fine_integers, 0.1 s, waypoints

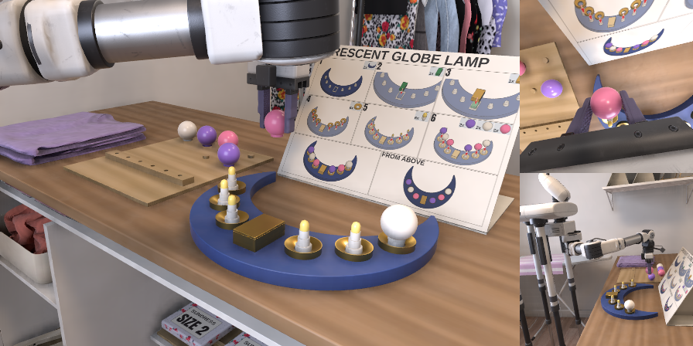R 739 -43 129, 1 0 -100, 3 -100 0, 48. Base. Camera 72 -578 337, 71 61 -34, 66 -75 1
73869,-4343,12918,31388,457,126,4835,0,0,0

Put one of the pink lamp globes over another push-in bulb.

69851,-11111,12924,31382,459,46,3835,10,-5,1
